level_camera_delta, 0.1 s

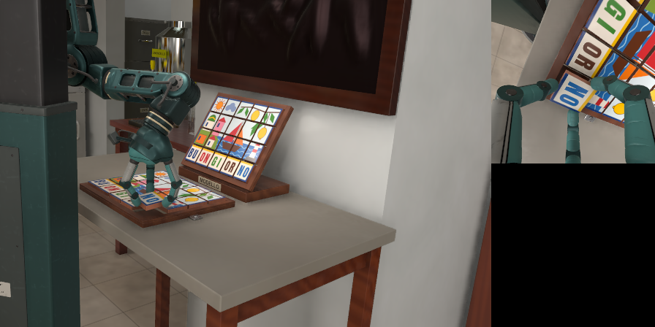R -187 344 1016, -3 99 14, 75 -7 66, 54, tips 0 -32 151, 32 19 152, -32 18 152. Base. Camera 1195, 2 24 97, 100 -6 0

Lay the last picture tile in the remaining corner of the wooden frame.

R499512499500500500485t500506498i487494496m513495496 B500500500
